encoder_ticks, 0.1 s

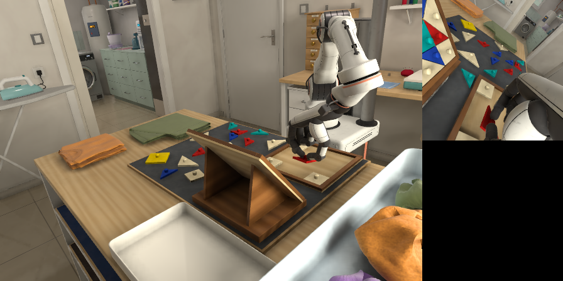R joints -41 34 74 -68 122 94, 557 280 65, 1 1 -100, -5 -100 -1, 0, tips 24 50 155, 26 81 157, 9 63 94, -14 58 84, -31 58 76. Torso joints 372. Base. Camera 1251 775 510, -53 -75 -40, -79 61 -10
1586,2431,2890,1274,3432,3117,0,24,50,155,26,81,157,9,63,94,-14,58,84,-31,58,76,372,0,0,2048

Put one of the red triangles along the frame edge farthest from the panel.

1552,2355,3006,1308,3381,3168,0,25,52,154,27,79,156,9,63,94,-15,59,83,-30,58,77,372,0,0,2048
